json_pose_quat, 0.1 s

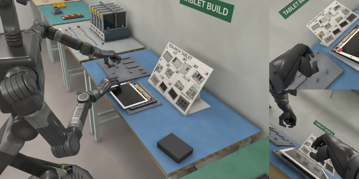R 438 167 93, 79 39 -48, 39 28 88, 15, tips 15 31 124, 21 61 125, 4 62 125, -13 62 122, -27 64 109. L 495 392 102, 46 -6 -88, -88 10 -47, 7, tips 17 -31 106, 18 -63 108, 6 -43 74, -10 -40 66, -21 -39 59. Base. Camera 211 -1063 878, 23 81 -55, 96 -27 1
{"right": {"position": [0.438, 0.167, 0.093], "rotation": [0.283, 0.425, 0.747, 0.426], "gripper": 0.015, "thumb": [0.015, 0.031, 0.124], "index": [0.021, 0.061, 0.125], "middle": [0.004, 0.062, 0.125], "ring": [-0.013, 0.062, 0.122], "little": [-0.027, 0.064, 0.109]}, "left": {"position": [0.495, 0.392, 0.102], "rotation": [0.157, -0.644, 0.726, -0.183], "gripper": 0.007, "thumb": [0.017, -0.031, 0.106], "index": [0.018, -0.063, 0.108], "middle": [0.006, -0.043, 0.074], "ring": [-0.010, -0.040, 0.066], "little": [-0.021, -0.039, 0.059]}, "base": [0.000, 0.000, 0.000]}

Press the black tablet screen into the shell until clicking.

{"right": {"position": [0.457, 0.179, 0.096], "rotation": [0.260, 0.355, 0.777, 0.450]}, "left": {"position": [0.495, 0.392, 0.103], "thumb": [0.017, -0.031, 0.107], "little": [-0.022, -0.039, 0.059]}}
